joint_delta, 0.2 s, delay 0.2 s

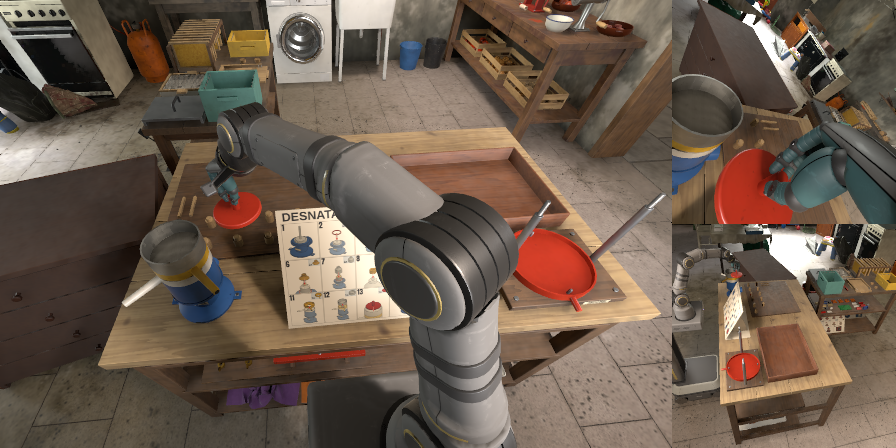R joints -25 16 11 86 1 42 -7, 474 314 318, 0 0 -100, 75 66 0, 8, tips 13 28 104, 18 48 105, 4 51 105. Torso joints 570. Base. Head -6 49. Camera 17 151 740, 66 -7 -75, -10 -99 0

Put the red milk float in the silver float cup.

R381625521349424527573492t500507498i500498499m500494497 B500500500
